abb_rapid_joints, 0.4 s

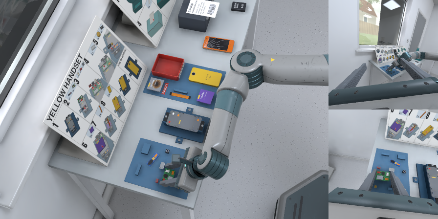R joints 79 3 -86 92 -137 94 89, 687 105 40, 59 -3 -81, -4 -100 0, 51. L joints 4 45 52 119 -68 79 -11, 472 464 287, 72 -69 -7, -65 -71 27, 128. Torso joints 597. Base. Camera 444 546 1407, 20 -43 -88, -96 -26 -10
T_ROB_R: MoveAbsJ [79.5,2.5,-86.1,92.2,-137.0,94.0,88.9], vmax, fine, tool0;
T_ROB_R: g_MoveTo 50.6;
T_ROB_L: MoveAbsJ [4.0,45.1,51.8,118.6,-68.4,79.3,-11.3], vmax, fine, tool0;
T_ROB_L: g_MoveTo 128.0;
Set_torso [597.3];
Set_base [0.0,0.0,0.0];

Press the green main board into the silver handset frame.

T_ROB_R: MoveAbsJ [81.9,11.6,-83.1,99.5,-133.9,95.0,86.3], vmax, fine, tool0;
T_ROB_R: g_MoveTo 41.1;
Set_base [0.2,-0.2,0.0];
